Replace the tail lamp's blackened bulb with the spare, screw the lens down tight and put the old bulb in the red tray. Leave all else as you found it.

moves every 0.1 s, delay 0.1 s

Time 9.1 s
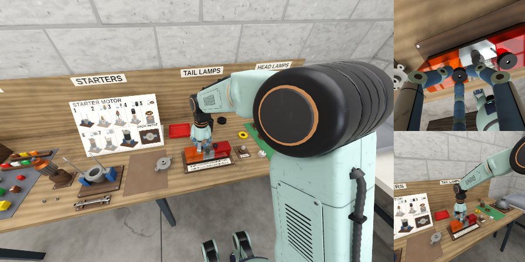C544 R506627357500600500579500439023t500481647i517510647m483510647e537524287

Rt500513493i485491491m515492491
Rt500511494m513492492
Rt500512494i485492492m514492492
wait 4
R500498499
hold
Ri484491491m515491491
Rt500514493i481490489m518490489
Rt500516492i479489488m520489488
R500498499500494500500t500517491i478488486m521488487
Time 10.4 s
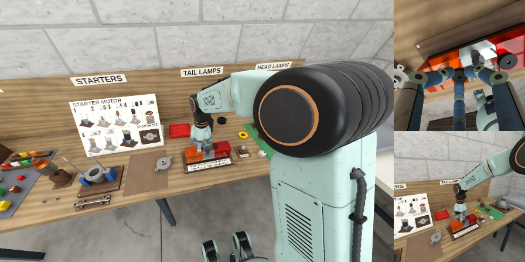C544 R506627357500600500579500439019t500483646i516509645m485509645e537524287

R500498499500483500500
R500498499500469500500i479489487
R500498499500455500500
R500498499500447500500
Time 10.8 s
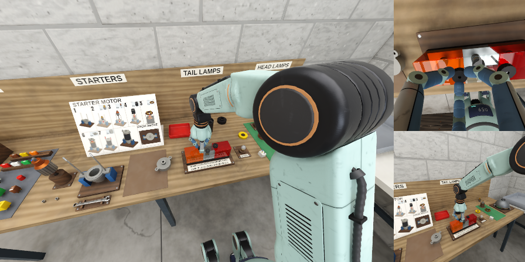C544 R506627356500600500598500479019t500483646i515508645m485508645e537524287

R500498499500445501500
R500498500500445501500
R500498500500445500500
R500498500500445500500
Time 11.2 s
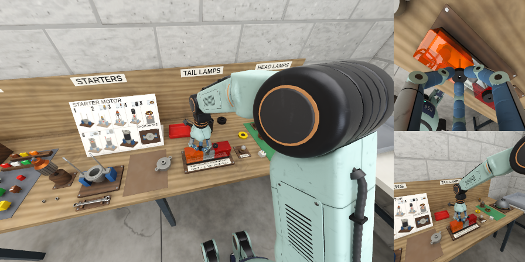C544 R506627356500600500581500558019t500483645i515509645m484508645e537524287

R500498500500445501500
R500498500500444501500
R500498500500445500500
R500499500500445500500
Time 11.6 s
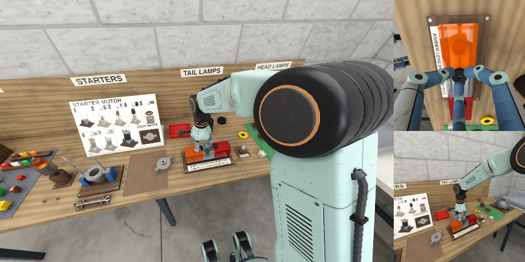C544 R506627356500600500513500599019t500483645i515508645m484508645e537524287

R500499500500444500500
R500498500499445500500
R500498500499445500500
R500499500500445501500
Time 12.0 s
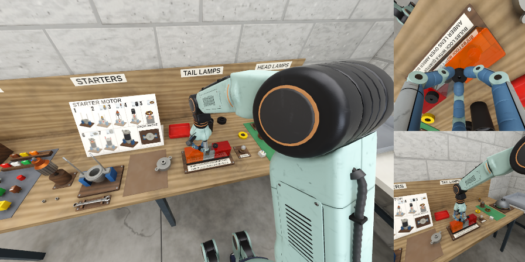C544 R506627356500600500436501577019t500483646i515508645m484508645e537524287

R500499500500444501500
R500498500500445500500
R499499500500445500500
R499499500500444501500
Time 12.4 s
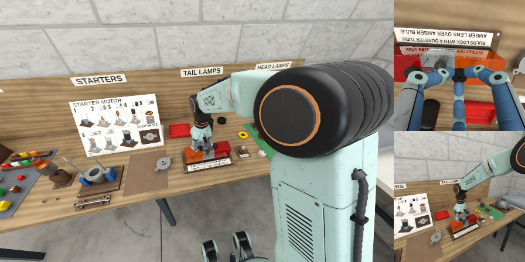C544 R506627356500600500400500503019t500483646i515508645m484508645e537524287

R499499500500445501500
R499499500500444500500
R499499500500445500500
R499499500500444500500
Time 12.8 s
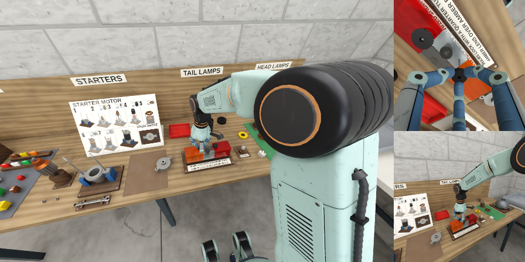C544 R506627356500600500431500428019t500483646i515508645m484508645e537524287

R499499500500446500500
R499499500500451500500t500509496i489494494m511494494
R499499499499461500500t500499500i499500500m500499500
Rt500498500i502501500m498501500
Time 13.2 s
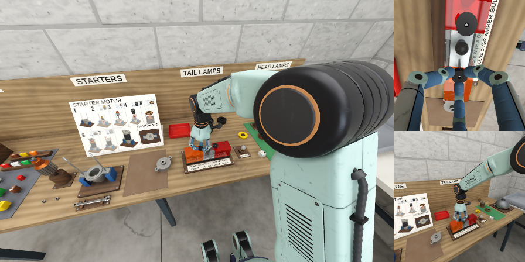C544 R506627357500600500495500400020t500482646i516509646m484508646e537524287

R499499499500507500500t500496500i503502500m497502500
R500499500501529500500i503502500m497503500
R500500500500544500500
R500501500500553500500t500499500i501501500
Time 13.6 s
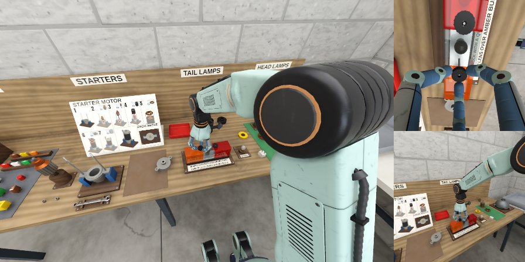C544 R506626357500600500460500408028t500478646i519511646m481510646e537524287

R500501500500555499500t500498500i502501500m498501500
R500500500500555499500i502501500
R500500500500555500500t500498501m498501501
R500500500500555500500i501501501m499501501
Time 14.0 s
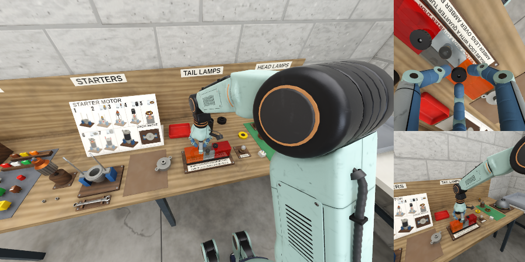C544 R506627356500600500406500466032t500476646i521512646m479511646e537524287

R500500500500556500500
R500500500500554500500t500499500
R500500500500555500500
R500500500500555499500
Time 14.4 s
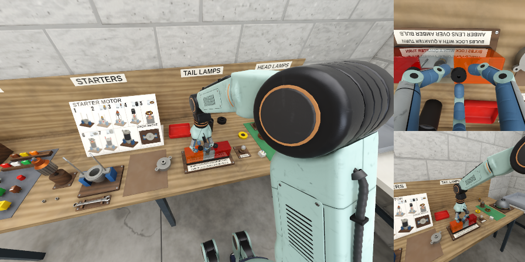C544 R505627357500600500412500547034t500475647i522512647m478512647e537524287

R500500500500555499500
R500500500500556500500
R500500500500556500500
R500500500500556500500
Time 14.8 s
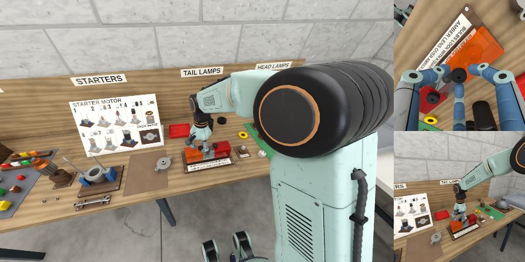C544 R506627356500600500466500594035t500474647i522512647m478512647e537524287

R500500500500556500500
R500500500500554500500
R500500500500554499500
R500500500500554499500
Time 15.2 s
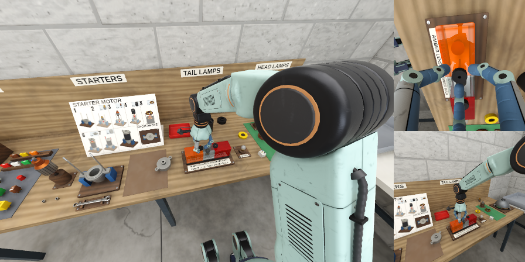C544 R505627356500600500555500584035t500474647i522512647m478512647e537524287

R500500500500556500500
R500500500500556500500
R500500500500556499500
R500500500500555499500t500505500i495497500m505498500
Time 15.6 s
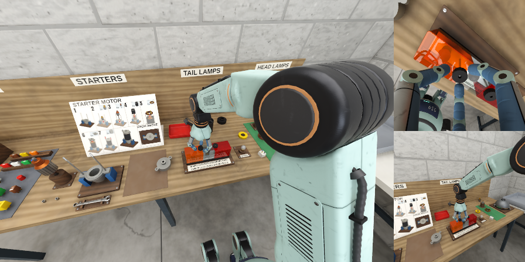C544 R505627356500600500599500515035t500474647i522512647m478512647e537524287

R500500500501555499500
R500499500501549500500t500505500i495497500m505497500
R500499500500539500500t500503499i496498498m503498499
R500500500500525500500t500508496i489494494m510494495
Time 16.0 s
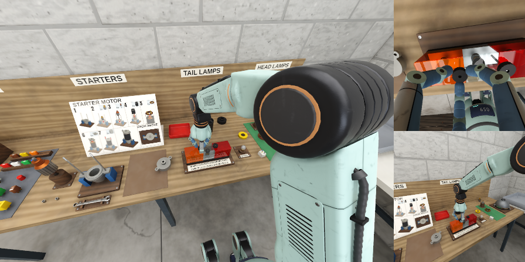C544 R506626357500600500585500447024t500480647i517510647m483510647e537524287

Rt500514493i481490489m518489489
R500500500500502500500t500517491i477487485m522487485
Rm521487486
Rt500510495i483491491m514492492
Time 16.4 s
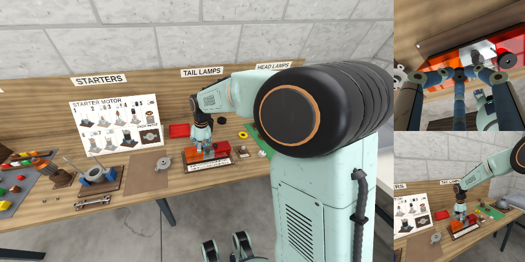C544 R506627356500600500579500439019t500483645i516508645m485509645e537524287

R500499500500494500500t500510496
R500499500500483500500
R500499500500469500500i484491491
R500499500500456500500
